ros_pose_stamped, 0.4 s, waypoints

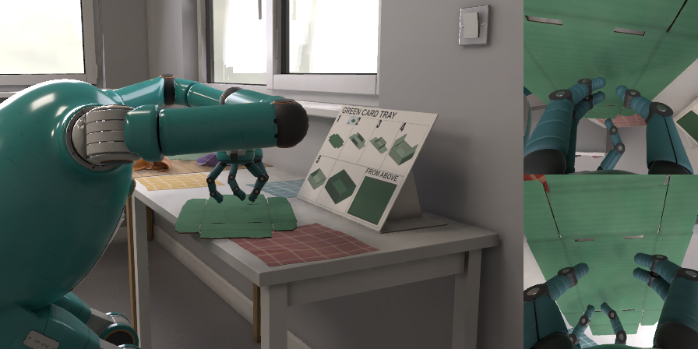R 417 -26 58, -1 1 -100, -94 33 1, 61, tips 0 -39 138, 12 39 139, -12 39 139. L 486 72 47, -12 -45 -89, 96 -27 1, 14, tips 0 16 145, 12 -15 147, -12 -15 147. Base. Camera -52 -1405 365, 36 92 -17, 93 -36 -1
right_pose: {position: {x: 0.4171, y: -0.0262, z: 0.0578}, orientation: {x: 0.580, y: -0.815, z: -0.004, w: 0.000}}
right_gripper: {position: 0.0613}
right_thumb: {thumb_x: 0.0000, thumb_y: -0.0394, thumb_z: 0.1383}
right_index: {index_x: 0.0115, index_y: 0.0390, index_z: 0.1394}
right_middle: {middle_x: -0.0115, middle_y: 0.0390, middle_z: 0.1394}
left_pose: {position: {x: 0.4857, y: 0.0723, z: 0.0466}, orientation: {x: 0.774, y: 0.586, z: -0.187, w: 0.148}}
left_gripper: {position: 0.0142}
left_thumb: {thumb_x: 0.0000, thumb_y: 0.0161, thumb_z: 0.1452}
left_index: {index_x: 0.0115, index_y: -0.0153, index_z: 0.1465}
left_middle: {middle_x: -0.0115, middle_y: -0.0152, middle_z: 0.1468}
base: {forward: 0.0000, left: 0.0000, turn_left: 0.000}

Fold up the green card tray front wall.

right_pose: {position: {x: 0.4173, y: -0.0262, z: 0.0577}, orientation: {x: 0.580, y: -0.815, z: -0.004, w: 0.001}}
right_gripper: {position: 0.0615}
right_thumb: {thumb_x: 0.0000, thumb_y: -0.0399, thumb_z: 0.1383}
right_index: {index_x: 0.0115, index_y: 0.0389, index_z: 0.1395}
right_middle: {middle_x: -0.0115, middle_y: 0.0389, middle_z: 0.1395}
left_pose: {position: {x: 0.5005, y: 0.0729, z: 0.0471}, orientation: {x: 0.774, y: 0.586, z: -0.187, w: 0.149}}
left_thumb: {thumb_x: 0.0000, thumb_y: 0.0164, thumb_z: 0.1451}
left_index: {index_x: 0.0115, index_y: -0.0154, index_z: 0.1465}
left_middle: {middle_x: -0.0115, middle_y: -0.0154, middle_z: 0.1462}
base: {forward: -0.0147, left: 0.0000, turn_left: 0.000}
